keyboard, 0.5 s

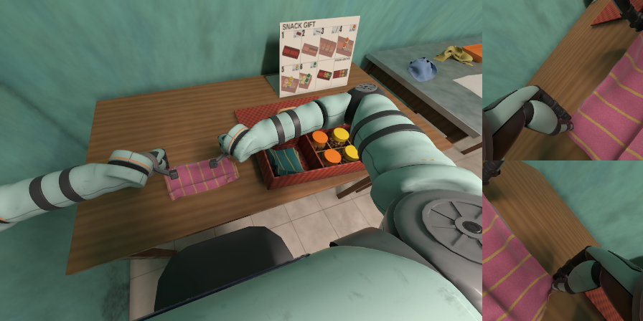R -36 486 318, 0 100 0, -39 0 92, 0, tips 12 32 106, 17 44 106, 3 42 106. L -230 485 255, 0 100 0, 19 0 -98, 0, tips 11 -32 105, 14 -43 105, 3 -41 105. Base. Head -17 52. Camera 543, 4 86 51, 100 -4 0

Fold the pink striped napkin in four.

R> d3 r16 s9 L> d3 r17 s8
